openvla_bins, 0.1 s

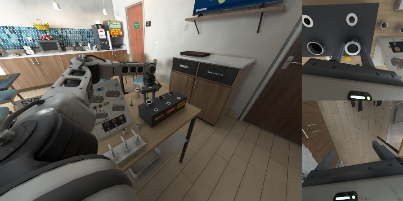R 373 81 -65, 0 84 54, -67 -40 63, 110. L -13 4 648, 0 85 53, -91 22 -35, 46. Base. Head 48 32. Camera 479, 0 -84 -54

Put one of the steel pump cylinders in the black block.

128 128 128 128 128 128 255 128 128 128 128 128 128 124 128 128 128 128 128
